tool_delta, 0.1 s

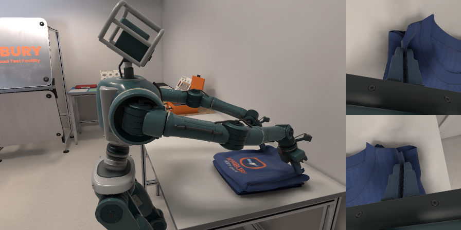R 540 504 852, 47 88 7, 25 -5 -97, 4. L 475 503 1073, 44 88 18, 27 6 -96, 4. Base. Camera 581, 0 28 96, 100 1 0

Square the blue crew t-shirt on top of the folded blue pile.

R501501501500500500501 L501501501500501500496 B500500500
